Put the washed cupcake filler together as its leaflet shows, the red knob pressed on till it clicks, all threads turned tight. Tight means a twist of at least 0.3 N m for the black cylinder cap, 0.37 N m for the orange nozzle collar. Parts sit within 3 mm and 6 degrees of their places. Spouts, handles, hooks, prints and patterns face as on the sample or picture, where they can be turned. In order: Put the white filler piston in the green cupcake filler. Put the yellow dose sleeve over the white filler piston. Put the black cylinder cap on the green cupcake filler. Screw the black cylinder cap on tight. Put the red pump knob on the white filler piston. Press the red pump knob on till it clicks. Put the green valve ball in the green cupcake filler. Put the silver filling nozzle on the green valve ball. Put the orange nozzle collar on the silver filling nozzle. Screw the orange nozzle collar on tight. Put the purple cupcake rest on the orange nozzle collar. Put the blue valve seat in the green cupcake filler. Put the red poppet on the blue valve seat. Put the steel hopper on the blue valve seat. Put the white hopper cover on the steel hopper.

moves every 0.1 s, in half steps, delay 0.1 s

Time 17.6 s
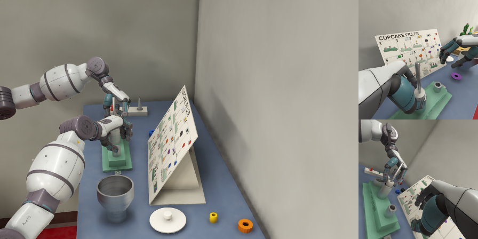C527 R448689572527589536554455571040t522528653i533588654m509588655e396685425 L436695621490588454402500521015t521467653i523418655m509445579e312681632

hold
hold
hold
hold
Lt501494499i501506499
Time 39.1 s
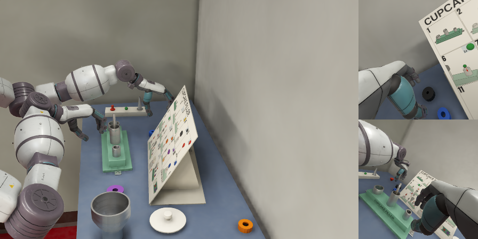C527 R419686577536590523580457542042t521527653i534589655m509590655e412670444 L486703667512599502407512465073t521488653i533396654m509395654e348668623

R491526481 L559546514496476522500
L536544507499484518500
L513528504499490510500
L504508501501496502500
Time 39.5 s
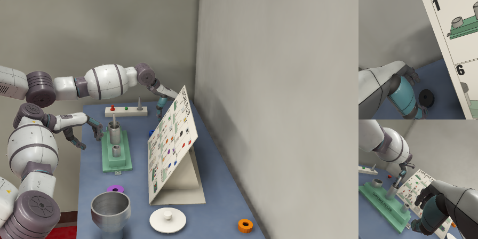C527 R419690575540589521579455542042t521527653i534589655m509590655e411671442 L494711668499600499411499454075t521489653i533395654m509394654e365655616

hold
R498500499 L500500500
hold
hold
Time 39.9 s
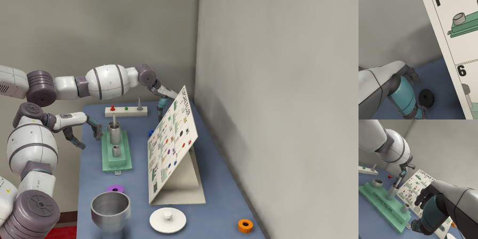C527 R418689575540589521579455542042t521527653i534589655m509590655e411671442 L494711669500600500411499454075t521489653i533395654m509394654e364656616

hold
hold
hold
L500518500
L502538501
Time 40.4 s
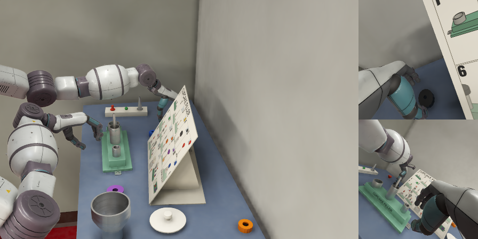C527 R418689575540589521579455542042t521527653i534589655m509590655e411671442 L494712669500600500411500454075t521489653i533395654m509394654e364656616

L504550499
L506546500
L502538501
L500534500
